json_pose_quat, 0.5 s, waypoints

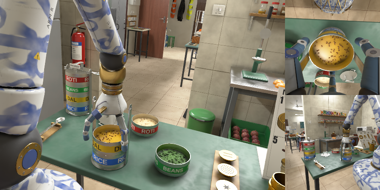R 411 12 88, 1 0 -100, 43 90 1, 130, tips 0 -74 147, 62 36 147, -63 36 147. Base. Camera -127 -288 474, 87 33 -37, 39 -92 9
{"arm": {"position": [0.411, 0.012, 0.088], "rotation": [0.002, 0.223, 0.975, 0.003], "gripper": 0.130, "thumb": [0.000, -0.074, 0.147], "index": [0.062, 0.036, 0.147], "middle": [-0.063, 0.036, 0.147]}, "base": [0.000, 0.000, 0.000]}

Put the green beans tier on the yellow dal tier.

{"arm": {"position": [0.411, 0.012, 0.138], "rotation": [0.001, 0.223, 0.975, -0.002], "thumb": [0.000, -0.073, 0.147], "index": [0.063, 0.036, 0.147], "middle": [-0.064, 0.036, 0.147]}, "base": [-0.001, -0.001, 0.000]}
